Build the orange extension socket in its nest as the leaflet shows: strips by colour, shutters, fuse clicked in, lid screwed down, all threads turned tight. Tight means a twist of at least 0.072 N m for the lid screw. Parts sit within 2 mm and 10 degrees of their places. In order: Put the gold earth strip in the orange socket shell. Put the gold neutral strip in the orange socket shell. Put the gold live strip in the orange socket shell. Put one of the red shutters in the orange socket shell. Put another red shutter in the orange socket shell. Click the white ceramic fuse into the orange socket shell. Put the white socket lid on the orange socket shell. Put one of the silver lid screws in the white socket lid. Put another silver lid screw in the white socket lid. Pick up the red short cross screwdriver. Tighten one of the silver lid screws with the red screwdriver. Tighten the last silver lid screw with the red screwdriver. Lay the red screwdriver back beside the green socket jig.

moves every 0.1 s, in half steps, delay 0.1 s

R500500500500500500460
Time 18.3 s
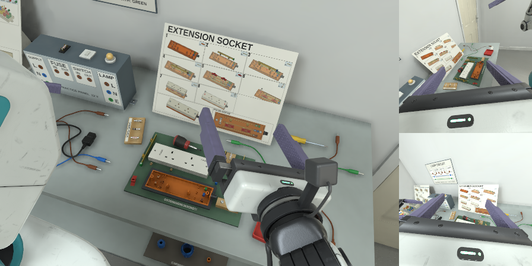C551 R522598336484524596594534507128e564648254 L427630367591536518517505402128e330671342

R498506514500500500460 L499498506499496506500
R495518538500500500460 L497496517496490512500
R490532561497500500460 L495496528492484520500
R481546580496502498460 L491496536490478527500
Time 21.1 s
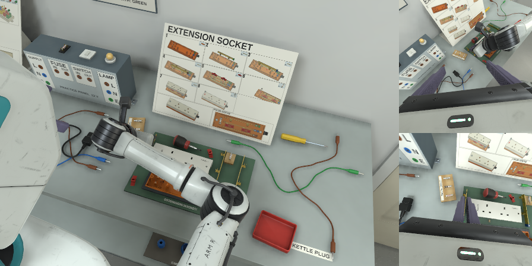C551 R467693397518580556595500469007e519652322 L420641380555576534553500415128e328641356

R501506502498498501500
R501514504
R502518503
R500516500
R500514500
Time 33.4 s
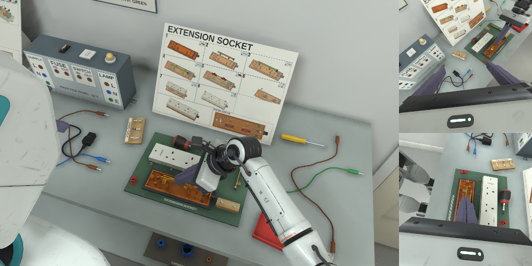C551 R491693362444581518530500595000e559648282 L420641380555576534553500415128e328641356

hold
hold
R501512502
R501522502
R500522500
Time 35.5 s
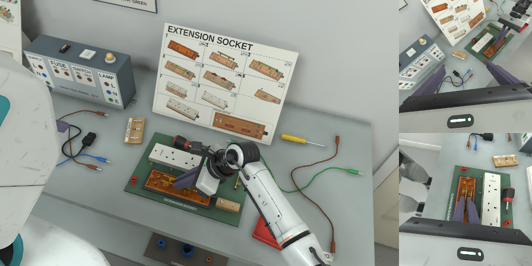C551 R492696362444581518531500595009e559649281 L420641380555576534553500415128e328641356

R536478513500534500500
R550482518500548500500
R559486521500556500500
R561488520500558500500
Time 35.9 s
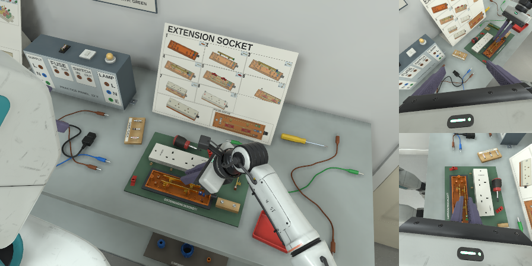C551 R501692366452581534558500582014e563645273 L420641380555576534553500415128e328641356

R561490520500558500500
R561494523500558500500
R561496523500560500500
R561496520500560500500
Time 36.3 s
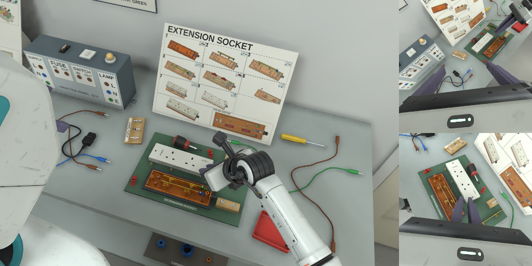C551 R514690370471581551587500549014e564643267 L420641380555576534553500415128e328641356

R561498520500558500500e501492502
R561500523500558500500
R561502523500560500500
R562508522500560500500
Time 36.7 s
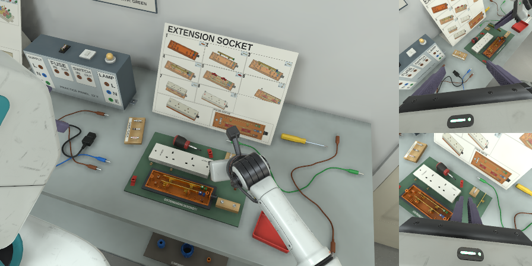C551 R528690375496581559600500506014e564643270 L420641380555576534553500415128e328641356

R553514519502552499500
R539520514502538499500
R525516507500524500500
R510508503
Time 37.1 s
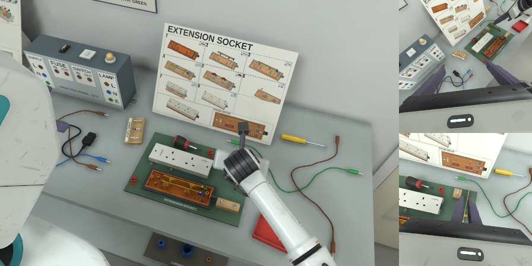C551 R538693379516581557596500472014e562646275 L420641380555576534553500415128e328641356

hold
hold
R499500498
R499508498
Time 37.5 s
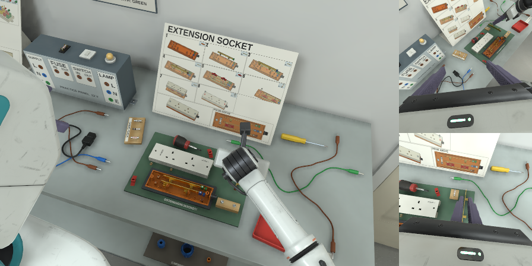C551 R539693379518581556595500470014e562646275 L420641380555576534553500415128e328641356

R500524500
R500532500
R500528500
R499516498
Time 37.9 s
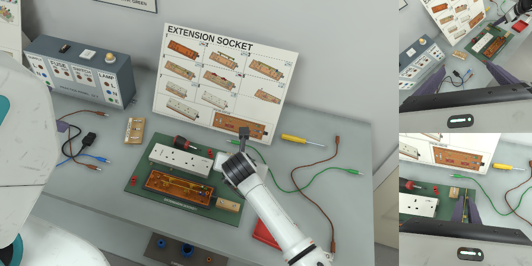C551 R539699379518581556595500470014e562648274 L420641380555576534553500415128e328641356

R497506500
hold
hold
R500500500499500498486
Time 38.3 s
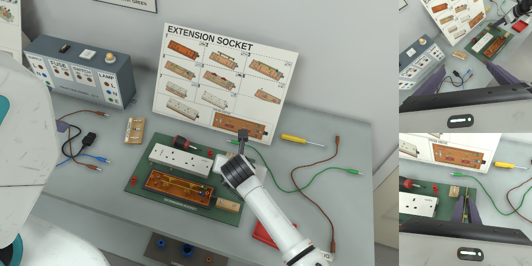C551 R538700379518581556595500470014e562648274 L420641380555576534553500415128e328641356

hold
hold
hold
hold
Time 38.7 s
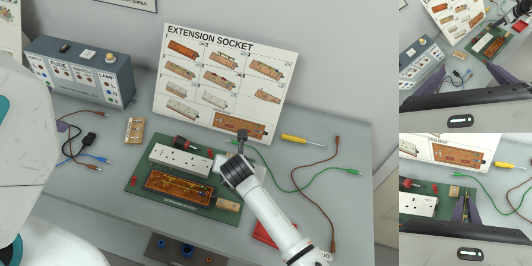C551 R538700379518581556595500470001e561648275 L420641380555576534553500415128e328641356

hold
hold
hold
R500488500
R500476500
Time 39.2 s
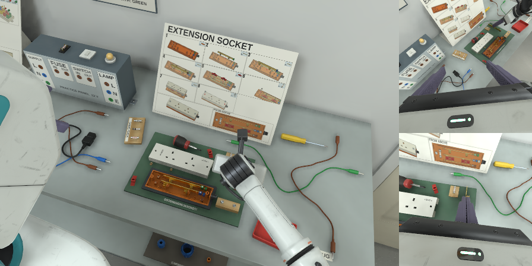C551 R538700379518581556595500470000e561648275 L420641380555576534553500415128e328641356

R500464500
R499460498500498500500
R488466494500488500500
R472476488500474500500
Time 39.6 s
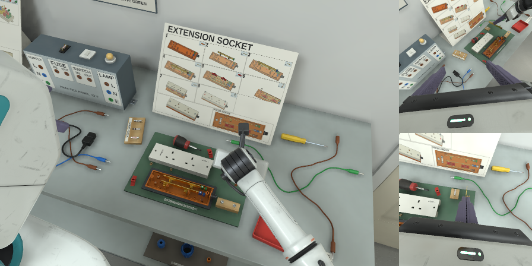C551 R538692379517581557596500472000e562645274 L420641380555576534553500415128e328641356

R454484481500458500500
R443488475500446500500e513480464
R439492472500442500500
R436494472500442503500
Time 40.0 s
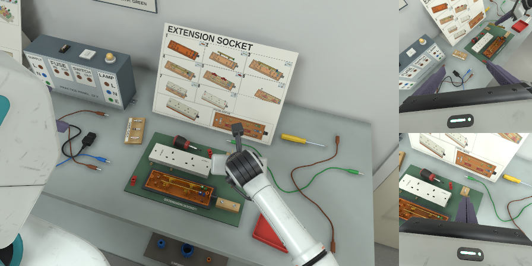C551 R527688374498581559600499505000e565642268 L420641380555576534553500415128e328641356

R436496472500440503500
R437498474500440500500
R437500474500442500500
R436502472498440501500
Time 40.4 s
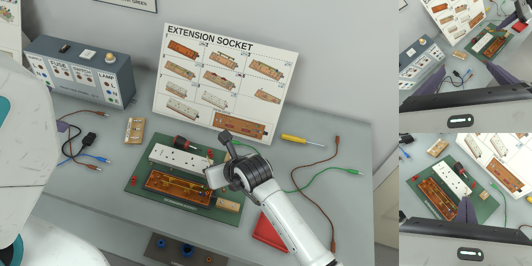C551 R513687368472581552588499548000e565642266 L420641380555576534553500415128e328641356

R438504471500440500500
R437506474500442500500
R437510474500442500500
R440512474500442500500
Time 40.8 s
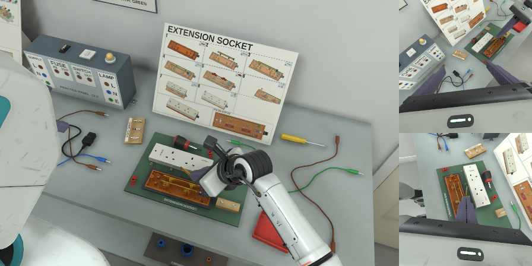C551 R499689362452581535558500581000e563644272 L420641380555576534553500415128e328641356

R452518478500454500500
R467522484500468500500
R484516492500484500500
hold
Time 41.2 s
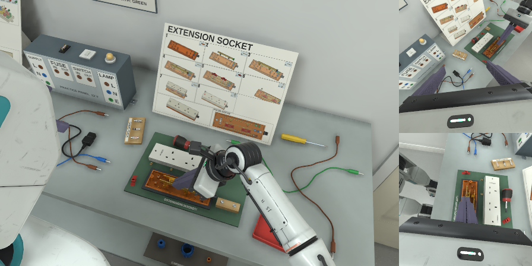C551 R490692358444581518531500595000e561647278 L420641380555576534553500415128e328641356

R500500500
hold
hold
R501512502
R501524502
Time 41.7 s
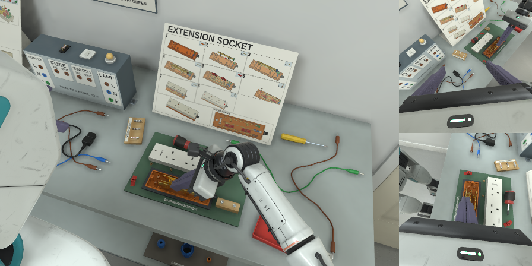C551 R490693358444581518530500595000e561648278 L420641380555576534553500415128e328641356

R500524500
R502516499
R502512499
R500512500
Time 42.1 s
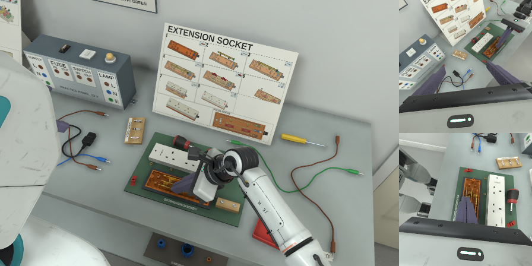C551 R490697358444581518530500595000e560649278 L420641380555576534553500415128e328641356

hold
hold
hold
R501500502500500500510
R501500502500500500509
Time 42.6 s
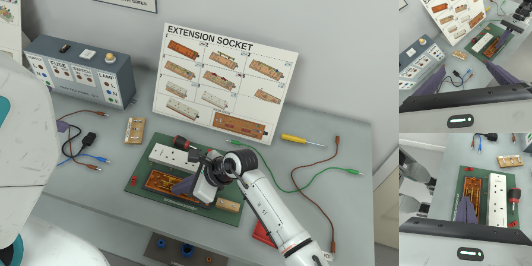C551 R490699358444581518530500595000e560650278 L420641380555576534553500415128e328641356

hold
hold
R500492500
R500480500
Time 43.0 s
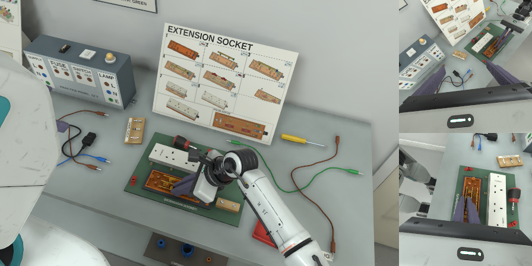C551 R490699358444581518530500595009e560649278 L420641380555576534553500415128e328641356

R481470504499496498513
R446466514499490498500e482486554
R421470524498486497500
R411482527499484496500
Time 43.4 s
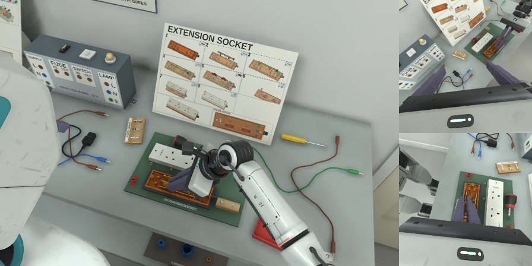C551 R482692360444581515526500597009e557647288 L420641380555576534553500415128e328641356

R406496527499482496500
R406504527500484497500
R420514522500486497500
R446524517500490497500
